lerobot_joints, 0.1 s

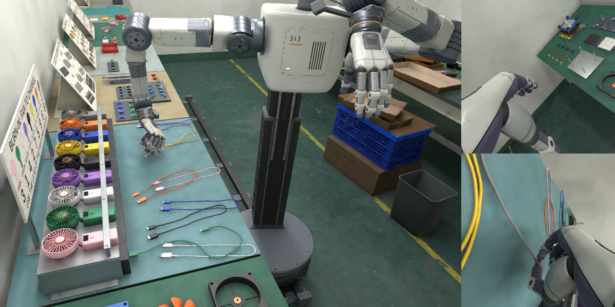R joints -27 93 -82 91 -109 -70 122, 113 -557 26, 54 -29 -79, 48 88 0, 4, tips 18 34 106, 18 60 107, 6 45 63, -10 42 56, -22 42 51. L joints 104 12 -74 81 66 -97 64, 607 -15 498, 0 0 -100, -100 0 0, 96, tips 15 12 123, 21 -106 124, 4 -106 125, -13 -107 122, -28 -104 102. Torso joints 792. Base. Camera 1285 -321 791, -84 6 -54, 4 100 5
{"right_j1.pos": -27.3, "right_j2.pos": 93.3, "right_j3.pos": -81.8, "right_j4.pos": 91.3, "right_j5.pos": -108.6, "right_j6.pos": -69.6, "right_j7.pos": 122.2, "right_grip.pos": 4, "right_thumb_x.pos": 18.0, "right_thumb_y.pos": 33.6, "right_thumb_z.pos": 105.5, "right_index_x.pos": 18.2, "right_index_y.pos": 59.8, "right_index_z.pos": 107.4, "right_middle_x.pos": 6.4, "right_middle_y.pos": 45.0, "right_middle_z.pos": 62.7, "right_ring_x.pos": -10.3, "right_ring_y.pos": 41.9, "right_ring_z.pos": 56.2, "right_little_x.pos": -21.8, "right_little_y.pos": 41.5, "right_little_z.pos": 51.0, "left_j1.pos": 103.7, "left_j2.pos": 12.3, "left_j3.pos": -73.8, "left_j4.pos": 81.1, "left_j5.pos": 65.7, "left_j6.pos": -96.6, "left_j7.pos": 64.2, "left_grip.pos": 100, "left_thumb_x.pos": 15.1, "left_thumb_y.pos": 12.0, "left_thumb_z.pos": 123.1, "left_index_x.pos": 21.1, "left_index_y.pos": -105.7, "left_index_z.pos": 124.2, "left_middle_x.pos": 4.0, "left_middle_y.pos": -106.2, "left_middle_z.pos": 125.3, "left_ring_x.pos": -12.5, "left_ring_y.pos": -106.9, "left_ring_z.pos": 121.6, "left_little_x.pos": -28.1, "left_little_y.pos": -104.4, "left_little_z.pos": 102.2, "t1.pos": 791.7, "forward.pos": 0.0, "left.pos": 0.0, "turn_left.pos": 0.0}

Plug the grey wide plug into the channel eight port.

{"right_j1.pos": -28.1, "right_j2.pos": 94.8, "right_j3.pos": -82.9, "right_j4.pos": 93.8, "right_j5.pos": -107.0, "right_j6.pos": -71.1, "right_j7.pos": 120.8, "right_grip.pos": 0, "right_thumb_x.pos": 18.0, "right_thumb_y.pos": 41.6, "right_thumb_z.pos": 102.5, "right_index_x.pos": 19.2, "right_index_y.pos": 51.8, "right_index_z.pos": 104.4, "right_middle_x.pos": 6.4, "right_middle_y.pos": 45.0, "right_middle_z.pos": 62.6, "right_ring_x.pos": -10.5, "right_ring_y.pos": 42.1, "right_ring_z.pos": 56.1, "right_little_x.pos": -21.4, "right_little_y.pos": 41.5, "right_little_z.pos": 50.8, "left_j1.pos": 103.6, "left_j2.pos": 12.4, "left_j3.pos": -73.8, "left_j4.pos": 81.2, "left_j5.pos": 65.7, "left_j6.pos": -96.5, "left_j7.pos": 64.2, "left_grip.pos": 100, "left_thumb_x.pos": 15.1, "left_thumb_y.pos": 12.0, "left_thumb_z.pos": 123.1, "left_index_x.pos": 21.1, "left_index_y.pos": -105.7, "left_index_z.pos": 124.2, "left_middle_x.pos": 4.0, "left_middle_y.pos": -106.2, "left_middle_z.pos": 125.3, "left_ring_x.pos": -12.5, "left_ring_y.pos": -106.9, "left_ring_z.pos": 121.6, "left_little_x.pos": -28.1, "left_little_y.pos": -104.4, "left_little_z.pos": 102.2, "t1.pos": 791.9, "forward.pos": -0.1, "left.pos": 0.0, "turn_left.pos": 0.0}
